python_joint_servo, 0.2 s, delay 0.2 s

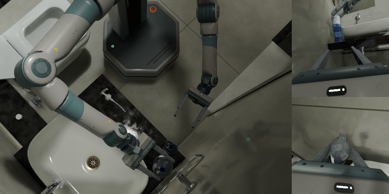R joints -29 116 0 102 -28 -3 -33, 695 -550 1079, 83 16 -53, 12 -99 -12, 77. L joints 37 -12 -54 35 -25 49 -133, 625 -311 829, 20 -96 21, -98 -21 0, 90. Torso joints 735. Camera 589 -563 2257, -12 13 -98, 70 71 1
right.servo_j([-0.510, 2.030, -0.001, 1.782, -0.496, -0.046, -0.577])
right.gripper.move(0.077)
left.servo_j([0.643, -0.203, -0.939, 0.604, -0.445, 0.859, -2.327])
left.gripper.move(0.090)
torso.move(0.735)

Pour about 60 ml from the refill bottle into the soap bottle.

right.servo_j([-0.351, 1.970, -0.004, 1.820, -0.363, 0.054, -0.441])
right.gripper.move(0.067)
left.servo_j([0.640, -0.201, -0.938, 0.613, -0.445, 0.851, -2.328])
